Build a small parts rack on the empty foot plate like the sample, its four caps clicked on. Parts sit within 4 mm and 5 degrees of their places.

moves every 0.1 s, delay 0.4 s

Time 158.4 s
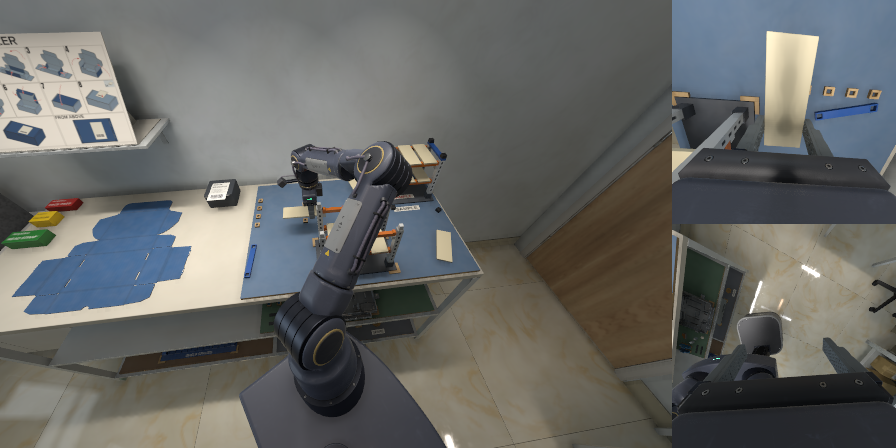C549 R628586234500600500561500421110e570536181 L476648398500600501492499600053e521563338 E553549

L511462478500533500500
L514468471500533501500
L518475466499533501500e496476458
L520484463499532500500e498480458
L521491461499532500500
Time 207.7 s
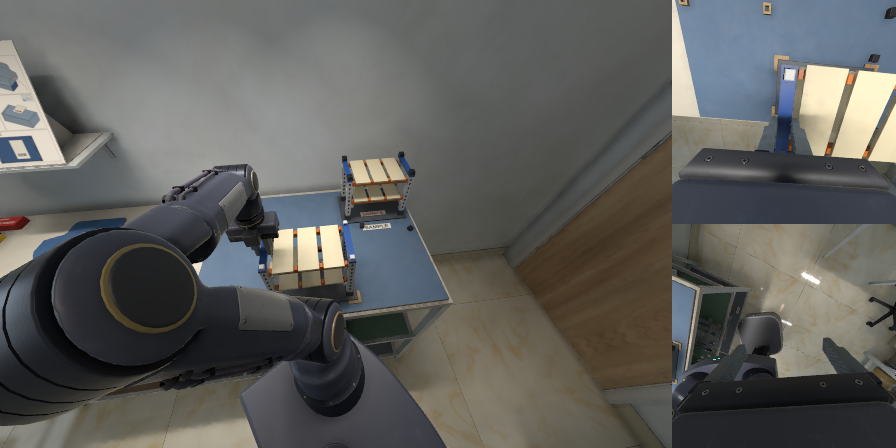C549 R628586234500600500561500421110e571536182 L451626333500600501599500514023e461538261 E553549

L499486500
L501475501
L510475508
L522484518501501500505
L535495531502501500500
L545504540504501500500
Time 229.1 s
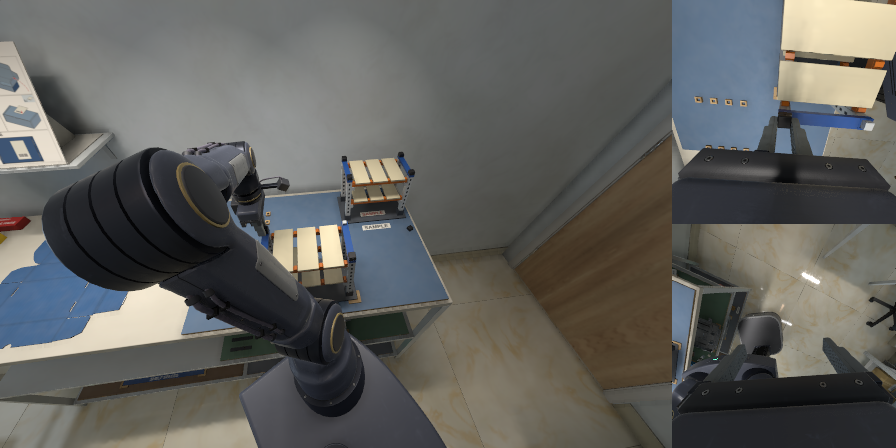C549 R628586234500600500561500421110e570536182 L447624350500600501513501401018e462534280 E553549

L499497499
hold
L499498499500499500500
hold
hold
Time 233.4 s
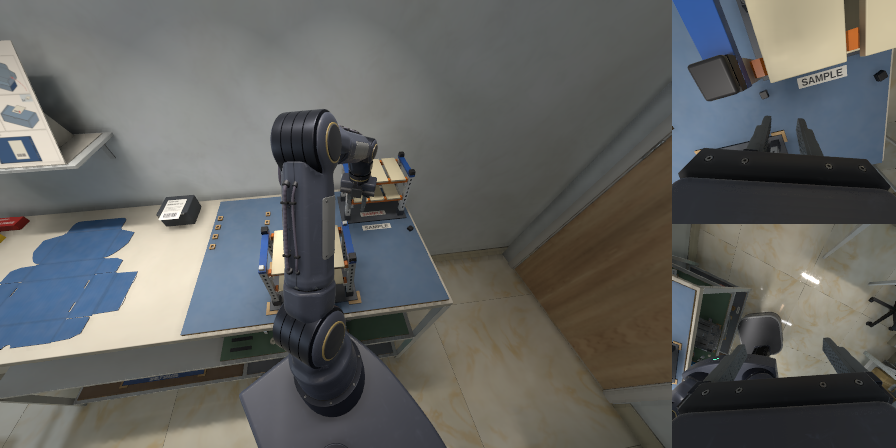C549 R628586234500600500561500421110e570536181 L523645393500600500599500489036e494549334 E553549

L559522503501476500500
L557523504501482499500
L554524504500488499500
L539521502500494499500
L525516501
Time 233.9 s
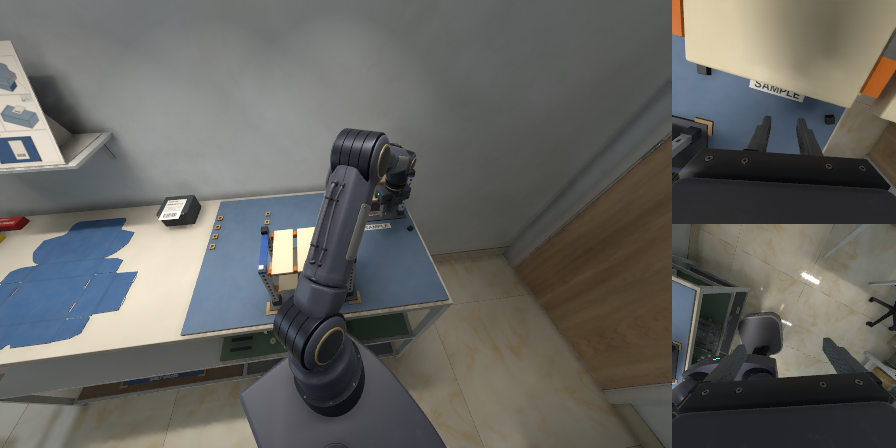C549 R628586234500600500561500421110e570536181 L554657396499600500591501541036e517562340 E553549

L511509500
L503502500
hold
hold
hold
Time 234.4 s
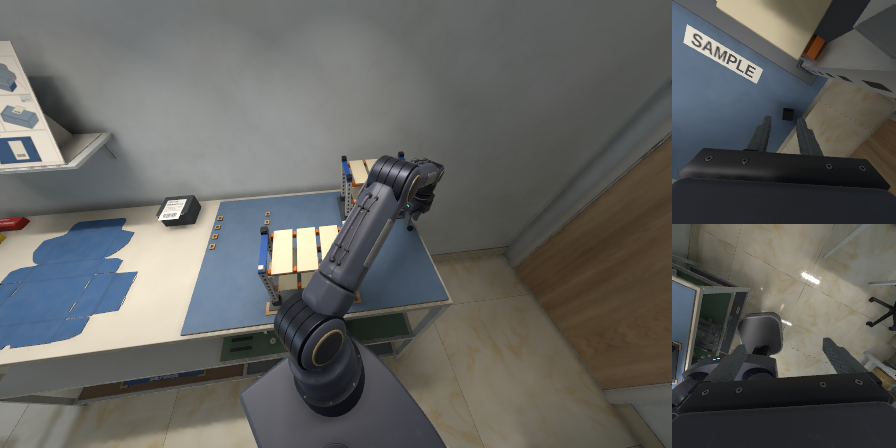C549 R628586233500600500561500421110e570536181 L575667398500600499584501554036e530576343 E553549

hold
hold
L498499499
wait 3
L500505500
L500511500501501501500
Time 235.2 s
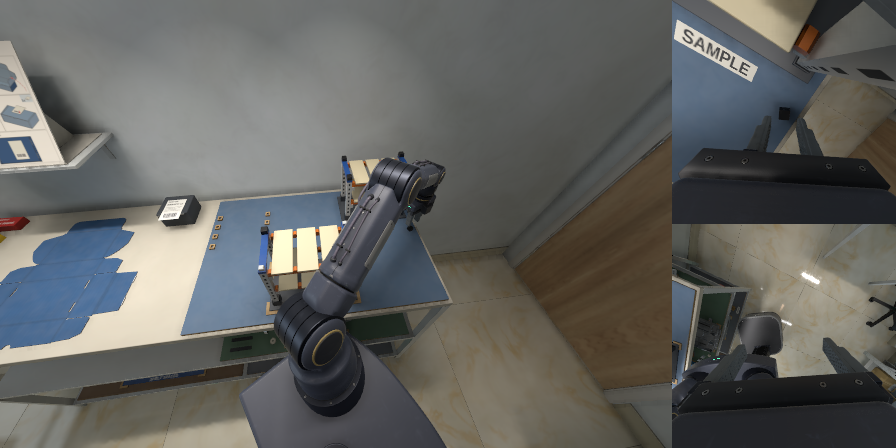C549 R628586234500600500561500421110e570536181 L575668398500600500584500554036e530576343 E553549

L500517499
L500518499
L499516499
L499512499500500499464
L499507499
L499503500
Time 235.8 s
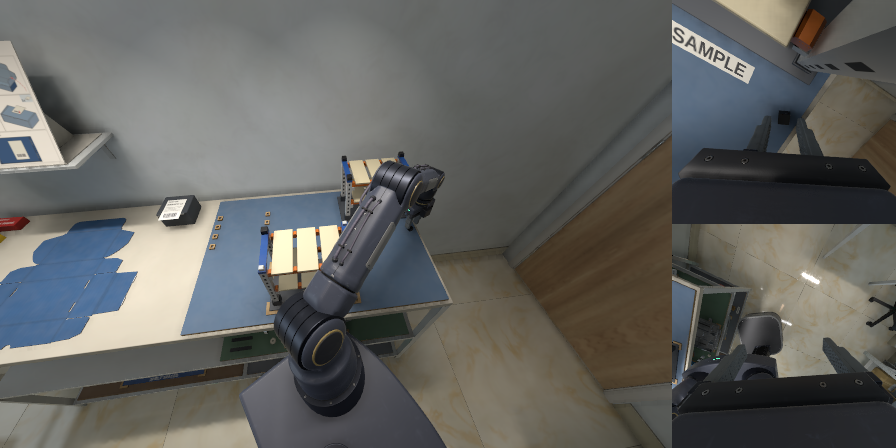C549 R628586234500600500561500421110e570536181 L575674398499600500585501553036e531579343 E553549

hold
hold
hold
hold
hold
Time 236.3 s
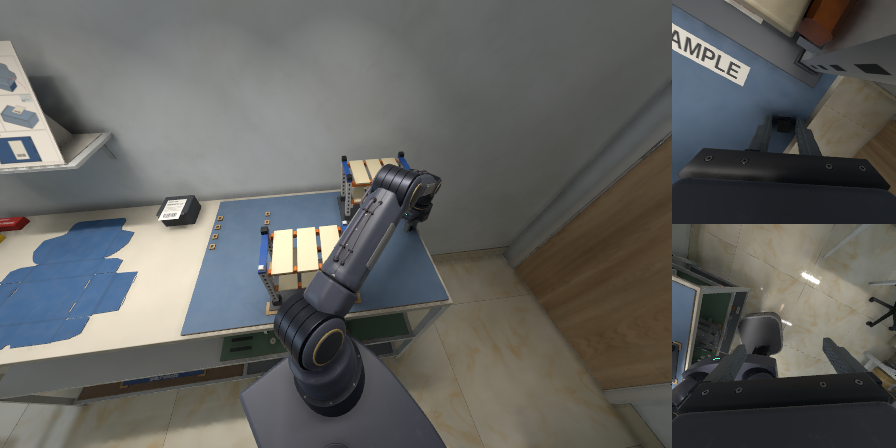C549 R628586234500600500561500421110e570536181 L575678398500600500585500553019e532581344 E553549

L500486499
L498473498
L490461494
L480458488500501500500
L469456482500504501500
L461459477499507501500
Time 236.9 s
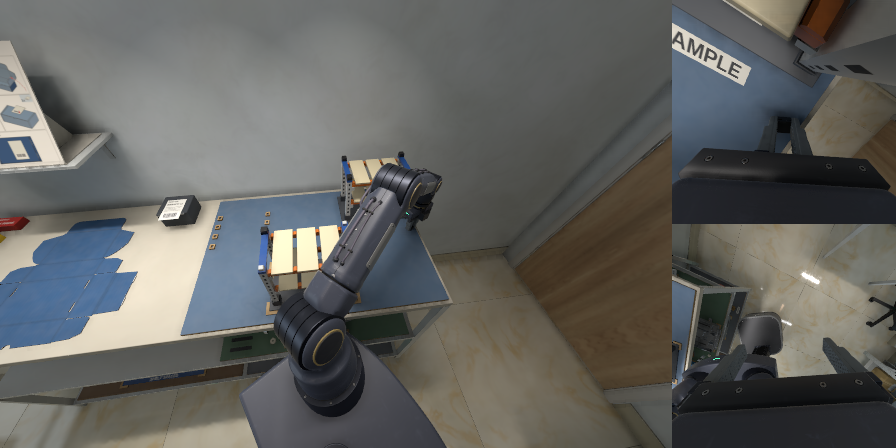C549 R628586234500600500561500421110e570536181 L575673398500600501585500553018e531578343 E553549

L456461474499509500500
L453463473500510500500
L451463472500510501500
L451464472499510501500
L452465472499510501500
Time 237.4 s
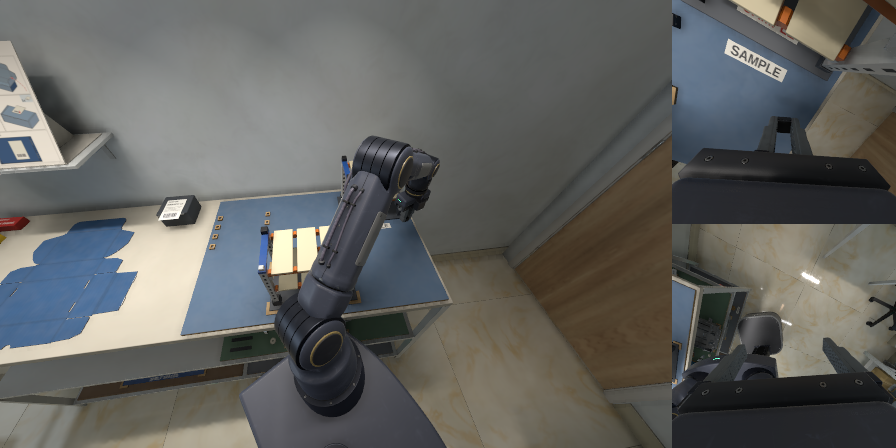C549 R628586234500600500561500421110e570536181 L560652389500600500589500546018e516556334 E553549

L452465472500510500500
L452465472500510500500
L451465472499510501500
L450465472499510501500
L452467473500508501500
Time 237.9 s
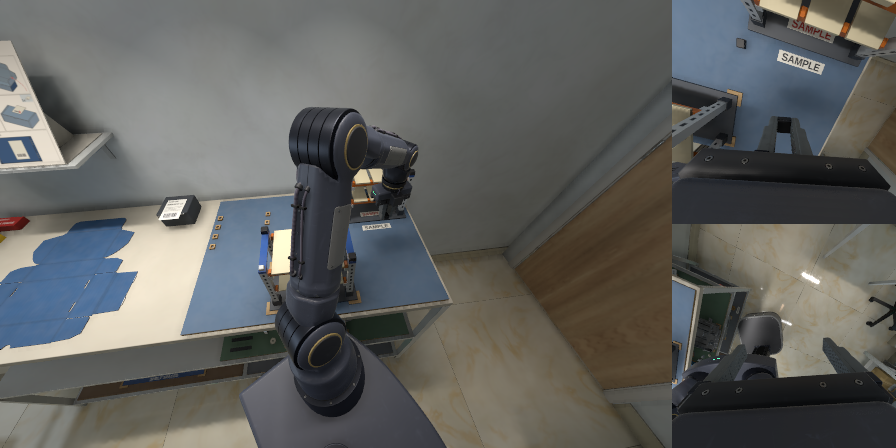C549 R628586234500600500561500421110e570536181 L536634374500600501595500530018e491540319 E553549

L456472475500506500500
L463480478
L478495487499501501500
L490506495
L497508499
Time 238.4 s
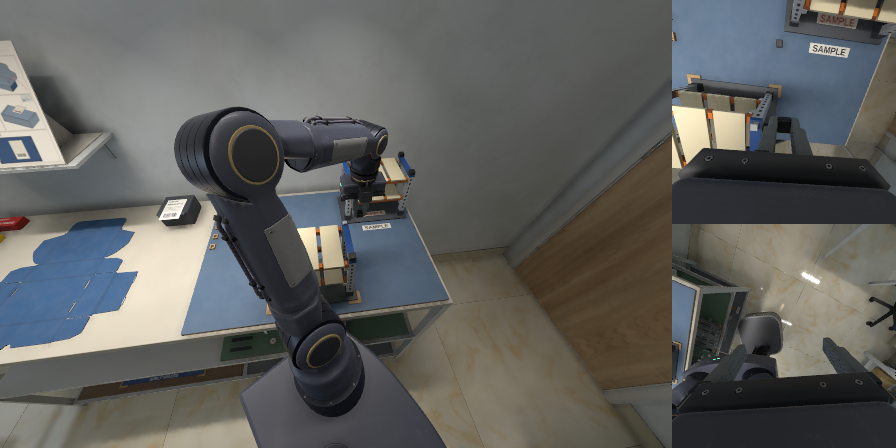C549 R628586234500600500561500421110e571536182 L512617361500600501599499515018e465536302 E553549

hold
L499500499
hold
hold
L500504500
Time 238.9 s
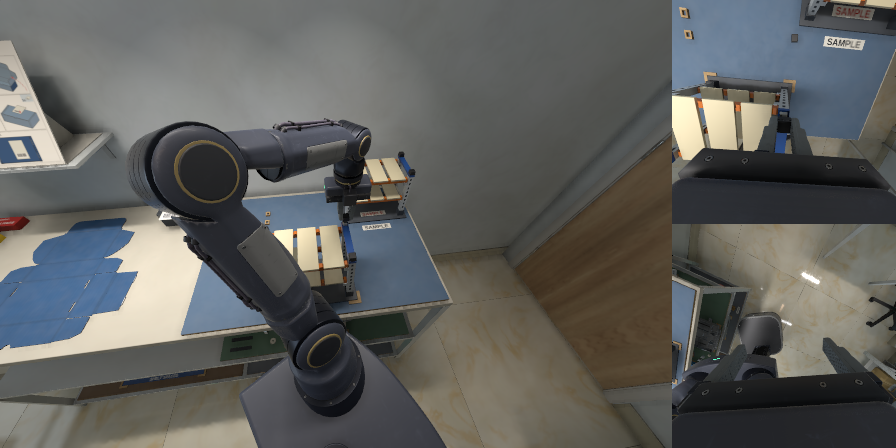C549 R628586234500600500561500421110e571536182 L506618357499600500599501514018e460537298 E553549

L499508500
L499508499
L499506499
L499505499
L499504499
L500504499
